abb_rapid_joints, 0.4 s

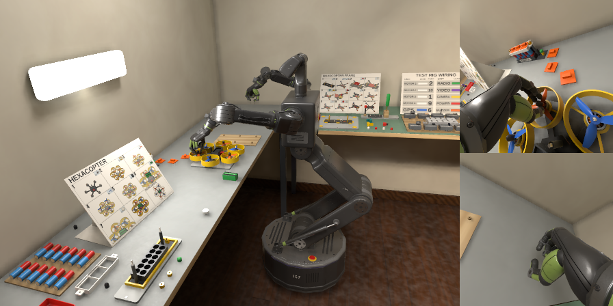R joints 92 86 -64 124 75 -92 54, 399 -394 1009, 1 0 -100, 94 -34 1, 11, tips 17 29 106, 18 65 108, 6 44 74, -10 40 66, -21 39 59. L joints 109 32 -116 100 -116 84 -69, 557 198 884, 6 4 -100, -76 -65 -7, 16, tips 15 -31 125, 23 -62 125, 7 -63 126, -10 -40 66, -22 -39 59. Torso joints 316. Base. Camera -224 1730 1590, 33 -86 -39, -94 -33 -8
T_ROB_R: MoveAbsJ [92.3,85.9,-64.0,124.0,74.6,-92.2,54.3], vmax, fine, tool0;
T_ROB_R: g_MoveTo 10.6;
T_ROB_R: Set_thumb [17.4,28.9,106.4];
T_ROB_R: Set_index [17.7,65.1,107.8];
T_ROB_R: Set_middle [5.8,43.9,73.8];
T_ROB_R: Set_ring [-9.7,40.0,66.0];
T_ROB_R: Set_little [-21.2,38.7,59.2];
T_ROB_L: MoveAbsJ [109.2,32.0,-116.4,99.6,-116.1,84.1,-68.8], vmax, fine, tool0;
T_ROB_L: g_MoveTo 16.1;
T_ROB_L: Set_thumb [14.6,-31.1,124.7];
T_ROB_L: Set_index [23.4,-61.8,125.3];
T_ROB_L: Set_middle [6.8,-62.7,125.5];
T_ROB_L: Set_ring [-9.7,-40.0,66.3];
T_ROB_L: Set_little [-21.7,-39.2,59.3];
Set_torso [315.9];
Set_base [0.0,0.0,0.0];

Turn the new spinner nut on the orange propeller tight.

T_ROB_R: MoveAbsJ [92.4,85.9,-64.0,124.2,74.7,-92.3,54.4], vmax, fine, tool0;
T_ROB_R: g_MoveTo 10.5;
T_ROB_R: Set_thumb [17.4,28.7,106.5];
T_ROB_R: Set_index [17.1,64.6,107.6];
T_ROB_R: Set_middle [5.7,43.9,73.2];
T_ROB_R: Set_ring [-9.7,39.9,65.7];
T_ROB_R: Set_little [-21.0,38.7,59.3];
T_ROB_L: MoveAbsJ [105.6,21.0,-114.4,83.1,-103.6,100.6,-48.7], vmax, fine, tool0;
T_ROB_L: Set_thumb [14.7,-31.2,124.7];
T_ROB_L: Set_middle [6.8,-62.8,125.6];
T_ROB_L: Set_ring [-9.7,-40.0,66.4];
T_ROB_L: Set_little [-21.4,-39.1,58.4];
Set_base [-0.1,0.0,0.0];
